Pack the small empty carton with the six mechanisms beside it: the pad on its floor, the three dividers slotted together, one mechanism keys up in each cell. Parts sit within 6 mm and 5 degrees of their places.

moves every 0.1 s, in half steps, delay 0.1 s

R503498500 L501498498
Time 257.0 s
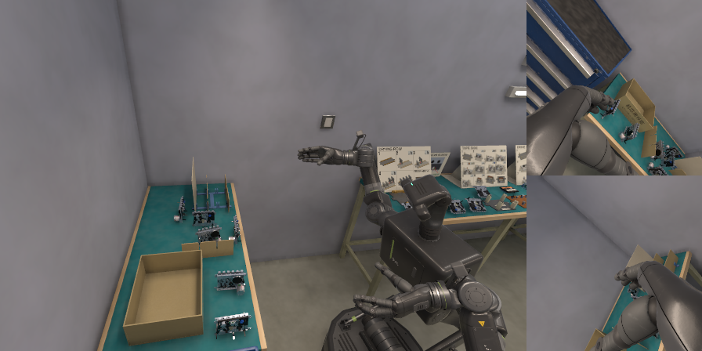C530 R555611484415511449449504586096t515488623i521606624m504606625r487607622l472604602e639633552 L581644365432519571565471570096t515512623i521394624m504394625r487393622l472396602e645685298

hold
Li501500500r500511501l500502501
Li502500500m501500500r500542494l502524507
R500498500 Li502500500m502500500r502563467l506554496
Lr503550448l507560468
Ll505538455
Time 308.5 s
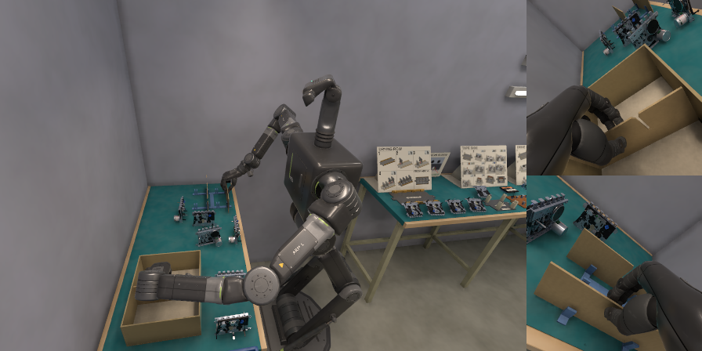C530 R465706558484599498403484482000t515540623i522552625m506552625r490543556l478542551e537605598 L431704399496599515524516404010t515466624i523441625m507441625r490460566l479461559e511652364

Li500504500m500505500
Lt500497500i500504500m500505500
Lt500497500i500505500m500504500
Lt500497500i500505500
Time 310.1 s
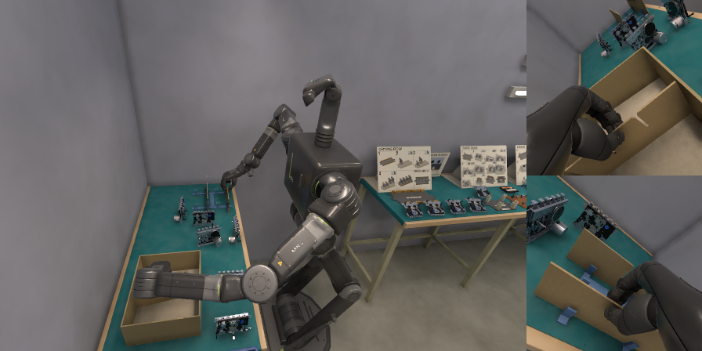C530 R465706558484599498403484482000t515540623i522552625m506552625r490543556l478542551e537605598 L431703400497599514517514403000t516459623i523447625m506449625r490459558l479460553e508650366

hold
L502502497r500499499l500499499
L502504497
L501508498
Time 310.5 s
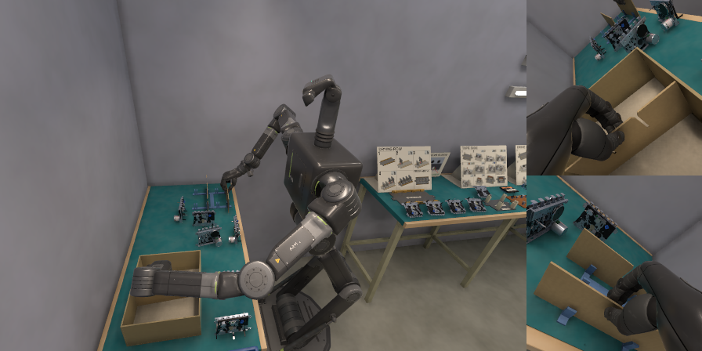C530 R465706558484599498403484482000t515540623i522552625m506552625r490543556l478542551e537605598 L431703400498599513514513402000t516459623i523447625m506449625r490458557l478459551e507649367

L500508500
L500506500
hold
hold
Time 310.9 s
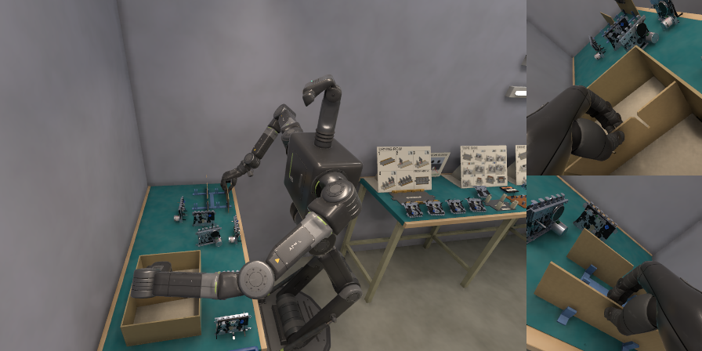C530 R465706558484599498403484482000t515540623i522552625m506552625r490543556l478542551e537605598 L431704400498599513514513402000t516459623i523447625m506449625r490458556l478458551e507650367

L502498497
L502494497502502501500
L502494494506508502500
L501494493512512504500
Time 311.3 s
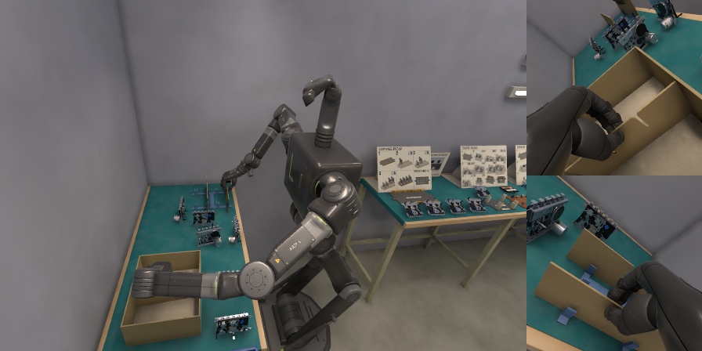C530 R465706558484599498403484482000t515540623i522552625m506552625r490543556l478542551e537605598 L431703399497599514512515402000t516459623i523447625m506449625r490458556l478458551e507649367

Lt503464478r499499499
L500500497504504501500
L501502498
L501504498
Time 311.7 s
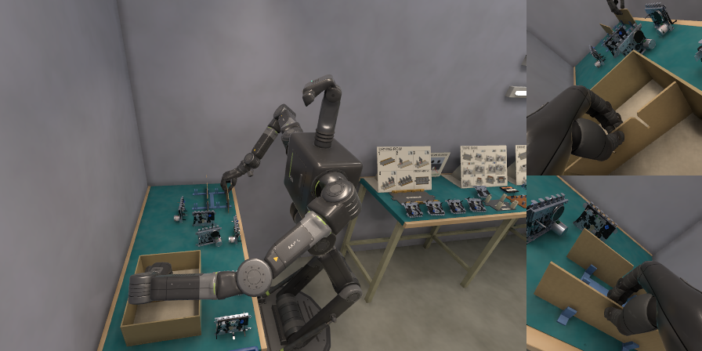C530 R465706558484599498403484482000t515540623i522552625m506552625r490543556l478542551e537605598 L431703399497598519507519402000t516459623i523447625m506449625r490457556l478458551e505649369

L501508498
Rt505537478m498478484 L501508498
L502508497
hold
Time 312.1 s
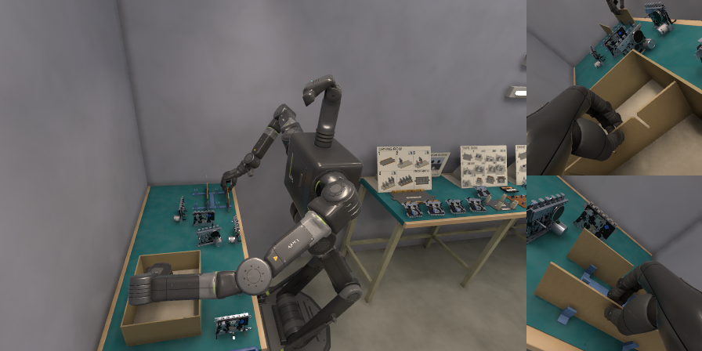C530 R465706558484599498403484482000t514540623i522551625m506552624r490543556l478542551e537605598 L431704399496598519507519402000t516459623i523447625m506449625r490457556l478458551e505649369

hold
Rm499479485 L500500497500500500500
hold
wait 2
L501498498t502464479
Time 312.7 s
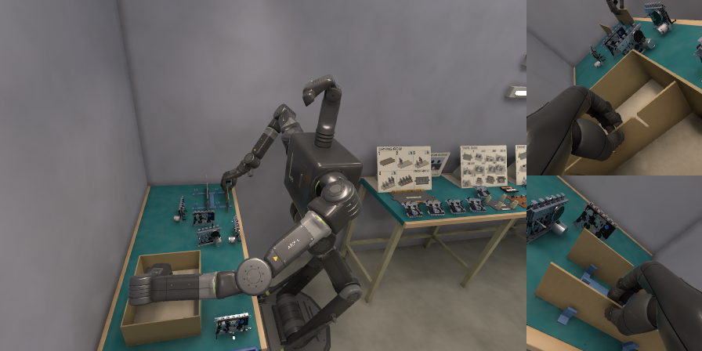C530 R465706558484599498403484482000t514540623i522552625m506552624r490543556l478542551e537605598 L431704399496598519507519402000t516459623i523447625m506449625r490457556l478458551e505649369

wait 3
Lt501473487i497515493m498515492
Lt500492497i499505498m500505498
Lt500501500i500499500m499500500
L501500498i500498500m499499500
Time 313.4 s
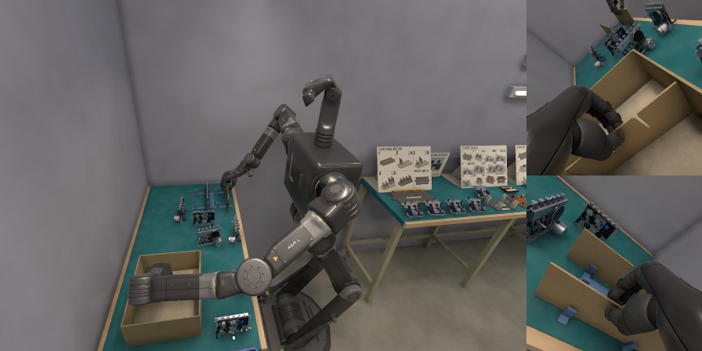C530 R465706558484599498403484482000t514540623i522552625m506552624r490543556l478542551e537605598 L431704399496598519507519402000t516461623i523447625m507449625r490457556l478458551e505649369

Lt500501500i500498500m500498500
Lt500501499m500498499
Li500499500
hold
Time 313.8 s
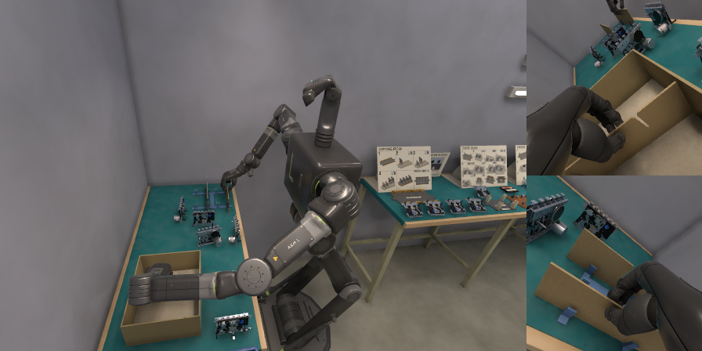C530 R465706558484599498403484482000t514540623i522551625m506552624r490543556l478542551e537605598 L431704399496598519507519402003t516463623i523444625m506446625r490457556l478458551e505649369

hold
Lt499504501m500497500r500503510l501503509
Lt500497500i500503499m500500499r500503509l501503508
Lt499502502i500499501m500497501r500501508l501502507
Lt500499500i500501500m500501500l500500502
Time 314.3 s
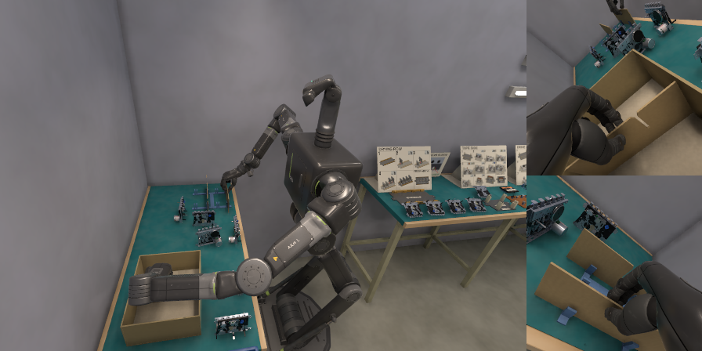C530 R465706558484599498403484482000t514540623i522552625m506552624r490543556l478542551e537605598 L431704399496598519507519402003t516463623i523445625m506445624r490460564l479461558e505649369

Lt501490497i499504498m500505498r500499499l500499499
L501500498t500500501i500499500m500499501r500500501l500499500
Lm500497501l500500501
L503500500i501496501m500496501
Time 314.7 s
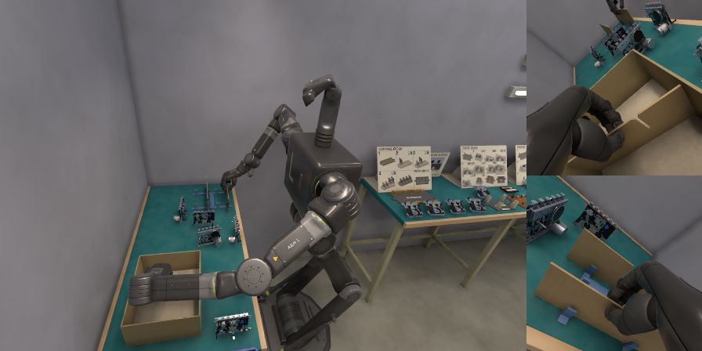C530 R465706558484599498403484482000t514540623i522552625m506552624r490543556l478542551e537605598 L431704399496598519507519402003t515462624i523444625m506445625r490459565l478460559e505649369

Li501498500m500498500
hold
Lt500497499i500502500m500501500
L501496498t500493499i500505500m500505500
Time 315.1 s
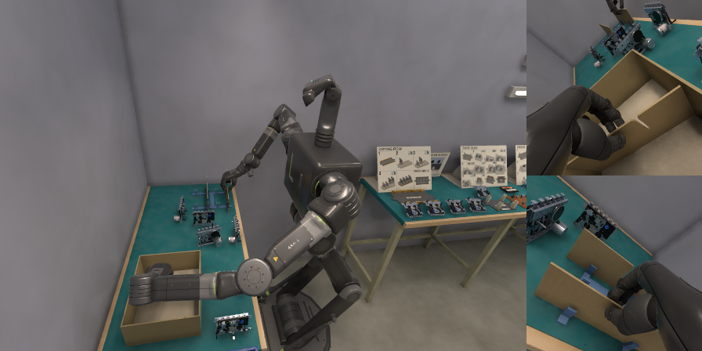C530 R465706558484599498403484482000t514540623i522552625m506552624r490543556l478542551e537605598 L431704399496598519507519402007t515464625i524442625m506442625r490460566l478461560e506649369

L501494498t500494500
L501494498i500505500m500505500
Lt501488495i498506498m499505497r500500499l501500499
Lt504472485i496513493m499512492r500500497l501500497
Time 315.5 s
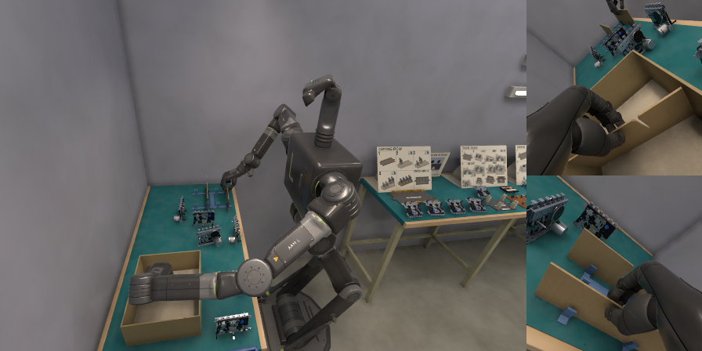C530 R465706558484599498403484482000t514540623i522552625m506552624r490543556l478542551e537605598 L431704399496598519507519402000t515461625i525446626m506446626r490460566l478461560e506649369

Lt507459473i495520489m498519487
Lt507460474r500500497l501500497
Lt506461475i496521489m498519488r500500497l501499497
Lt506462476i496522489
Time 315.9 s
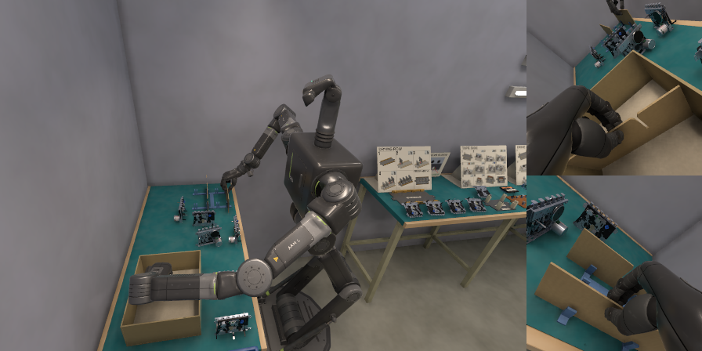C530 R465706558484599498403484482000t514540623i522552625m506552624r490543556l478542551e537605598 L431703399496598519507519402000t515457623i522446625m507446624r490460563l479461557e506649369

Li496522489m498520488r500500497l500500498
Li495521489l500500498
Lr500499497l500500498
hold
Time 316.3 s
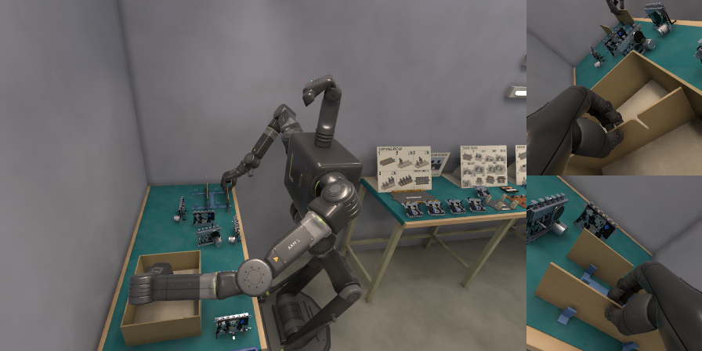C530 R465706558484599498403484482000t514540623i522551625m506552624r490543556l478542551e537605598 L431703399496598519507519402000t515457623i524446625m506446625r490460559l479460554e506649369

L501496498r500499498l500499498
L501492498
L501490498
L501492498r500499499l500499499
